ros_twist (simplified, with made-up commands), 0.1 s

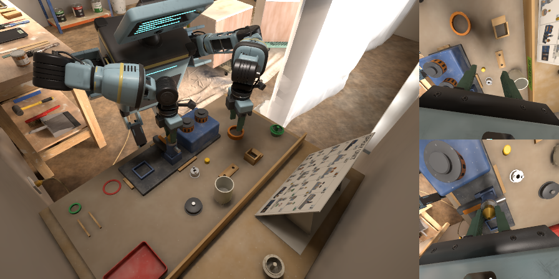R 457 -111 168, 1 -1 -100, 100 -2 1, 26. L 578 98 235, 1 0 -100, 95 -31 1, 54. Base. Camera 1027 -373 835, -53 42 -74, 57 82 5

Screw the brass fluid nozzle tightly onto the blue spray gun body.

right_twist: {linear: {x: 0.000, y: 0.000, z: 0.000}, angular: {x: 0.00, y: 0.00, z: 0.37}}
right_gripper: {position: 0.041}
left_twist: {linear: {x: 0.000, y: 0.000, z: 0.000}, angular: {x: 0.00, y: 0.00, z: 0.00}}
left_gripper: {position: 0.054}
cmd_vel: {linear: {x: 0.000, y: 0.000}, angular: {z: 0.00}}
